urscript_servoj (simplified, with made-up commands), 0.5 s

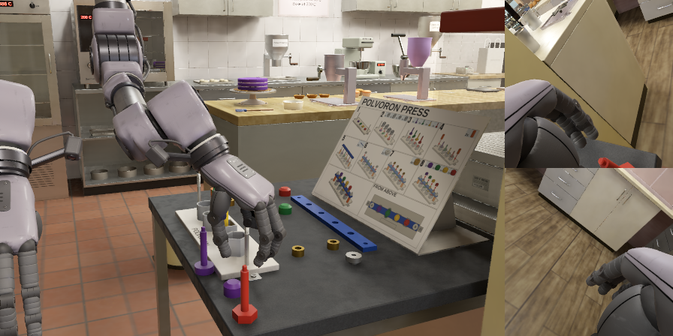R joints 39 -20 31 147 38 -152, 620 59 124, 0 0 -100, 100 0 0, 96, tips 15 -12 123, 26 105 124, 5 106 125, -16 106 122, -40 102 103. L joints 15 0 62 -33 -54 59, 548 337 107, 1 0 -100, -70 -71 -1, 39, tips 15 -20 124, 23 -73 126, 5 -73 125, -11 -40 66, -27 -38 59. Torso joints 725. Base. Camera 1143 117 397, -90 35 -25, 37 93 0
right: servoj([0.6890, -0.3456, 0.5359, 2.5614, 0.6659, -2.6499])
right: rq_move(0)
right: set_thumb([0.015, -0.012, 0.123])
right: set_index([0.026, 0.105, 0.124])
right: set_middle([0.005, 0.106, 0.125])
right: set_ring([-0.016, 0.106, 0.122])
right: set_little([-0.040, 0.102, 0.103])
left: servoj([0.2678, -0.0066, 1.0891, -0.5686, -0.9454, 1.0348])
left: rq_move(152)
left: set_thumb([0.015, -0.020, 0.124])
left: set_index([0.023, -0.073, 0.126])
left: set_middle([0.005, -0.073, 0.125])
left: set_ring([-0.011, -0.040, 0.066])
left: set_little([-0.027, -0.038, 0.059])
set_torso([0.725])
set_base([0.000, 0.000, 0.0000])

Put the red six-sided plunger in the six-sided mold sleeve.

left: servoj([0.3180, 0.0007, 0.8529, -0.6480, -0.7931, 1.1676])
left: rq_move(199)
left: set_thumb([0.015, -0.027, 0.124])
left: set_index([0.021, -0.062, 0.126])
left: set_middle([0.005, -0.064, 0.125])
left: set_ring([-0.011, -0.040, 0.065])
left: set_little([-0.027, -0.037, 0.059])
